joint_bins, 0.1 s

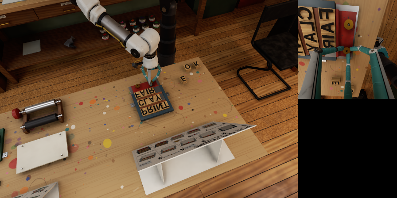R joints 88 119 -112 117 -100 67 62, 195 -526 23, 2 1 -100, -46 89 0, 17, tips 0 -18 198, 11 8 198, -8 9 197. Torso joints 429. Base. Camera 559 -1060 839, -32 44 -84, 83 55 -3

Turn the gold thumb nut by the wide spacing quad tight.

128 128 128 128 128 128 144 47 128 128 128 128 128 128 128 128 128 128 128 128 128
